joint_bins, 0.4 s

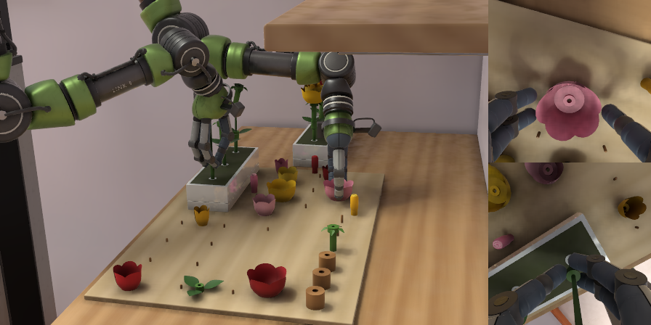R joints -40 -3 109 15 -71 156, 383 65 106, -2 -3 -100, -44 -90 3, 4, tips 0 -11 145, 12 7 147, -12 13 147. L joints -2 25 61 40 -80 96, 625 135 40, 1 0 -100, 16 -99 0, 65, tips 0 42 146, 12 -41 146, -12 -41 147. Torso joints 768. Base. Camera 797 -1203 546, -25 91 -32, 97 25 -4

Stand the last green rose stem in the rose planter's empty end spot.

128 128 128 128 128 128 18 128 125 128 128 130 128 128 131 128 128 128 128 128 128 128 106 128 122 128 128 134 128 128 134 128 128 128 128 128
